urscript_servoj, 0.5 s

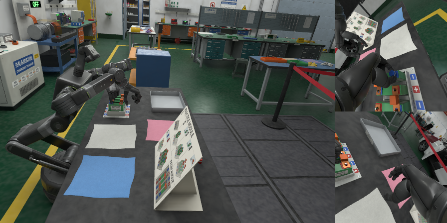R joints 152 67 -104 109 109 -72 9, 500 -261 963, 0 0 -100, 82 57 0, 49, tips 14 15 124, 24 79 125, 6 79 125, -10 40 66, -22 39 60. L joints 126 10 -76 115 89 -68 42, 351 -133 911, 0 0 -100, -34 94 0, 6, tips 15 -32 124, 16 -60 125, 7 -45 62, -10 -43 56, -22 -42 51. Torso joints 100. Base. Camera 606 -1497 1513, 9 90 -44, 100 -6 8
servoj([2.6442, 1.1692, -1.8161, 1.9081, 1.9013, -1.2644, 0.1613]) # right
rq_move(126) # right
set_thumb([0.014, 0.015, 0.124]) # right
set_index([0.024, 0.079, 0.125]) # right
set_middle([0.006, 0.079, 0.125]) # right
set_ring([-0.010, 0.040, 0.066]) # right
set_little([-0.022, 0.039, 0.060]) # right
servoj([2.1973, 0.1776, -1.3311, 2.0116, 1.5592, -1.1892, 0.7352]) # left
rq_move(240) # left
set_thumb([0.015, -0.032, 0.124]) # left
set_index([0.016, -0.060, 0.125]) # left
set_middle([0.007, -0.045, 0.062]) # left
set_ring([-0.010, -0.043, 0.056]) # left
set_little([-0.022, -0.042, 0.051]) # left
set_torso([0.100])
set_base([0.000, 0.000, 0.0000])

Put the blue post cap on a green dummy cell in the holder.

rq_move(125) # right
set_thumb([0.015, 0.015, 0.124]) # right
set_middle([0.006, 0.078, 0.125]) # right
set_little([-0.021, 0.039, 0.060]) # right
servoj([2.2013, 0.1770, -1.3255, 2.0072, 1.5660, -1.1931, 0.7321]) # left
rq_move(255) # left
set_thumb([0.017, -0.049, 0.119]) # left
set_index([0.019, -0.043, 0.119]) # left
set_little([-0.021, -0.041, 0.051]) # left
set_base([0.000, 0.000, 0.0002])
